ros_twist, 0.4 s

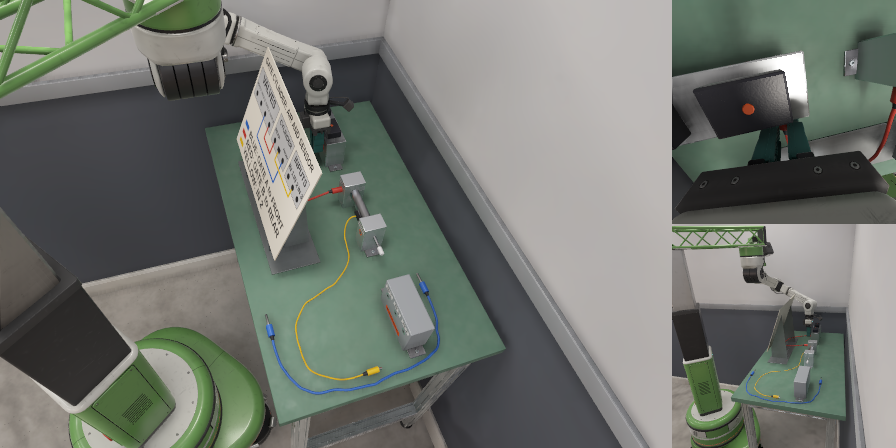R 706 -23 72, -8 -10 -99, -59 -80 13, 15. Base. Camera -102 -563 1051, 51 28 -81, 57 -82 8

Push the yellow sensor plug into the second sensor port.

twist: {linear: {x: 0.000, y: 0.000, z: 0.000}, angular: {x: 0.00, y: 0.00, z: 0.00}}
gripper: {position: 0.034}
cmd_vel: {linear: {x: -0.001, y: 0.000}, angular: {z: 0.002}}
